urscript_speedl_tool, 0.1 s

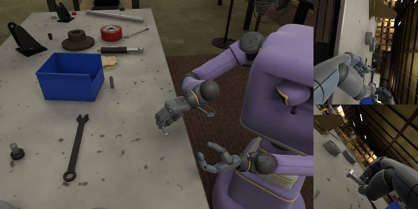R 17 572 627, -59 80 -12, -69 -58 -44, 7, tips 17 28 105, 26 50 107, 7 50 107. L 157 597 526, -74 -53 41, 67 -54 51, 30, tips 17 -18 105, 26 -63 107, 7 -63 107. Camera 1612, 0 61 79, 100 0 0

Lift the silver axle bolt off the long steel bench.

speedl(in_tool([0.106, 0.007, -0.075, -0.63, 0.17, -0.92]), a=5) # right
rq_move(255) # right
set_thumb([0.000, 0.000, 0.000]) # right
set_index([0.000, 0.000, 0.000]) # right
set_middle([0.000, 0.000, 0.000]) # right
speedl(in_tool([0.004, -0.003, 0.027, 0.00, 0.00, 0.00]), a=5) # left
rq_move(163) # left
set_thumb([0.000, 0.000, 0.000]) # left
set_index([0.000, 0.000, 0.000]) # left
set_middle([0.000, 0.000, 0.000]) # left
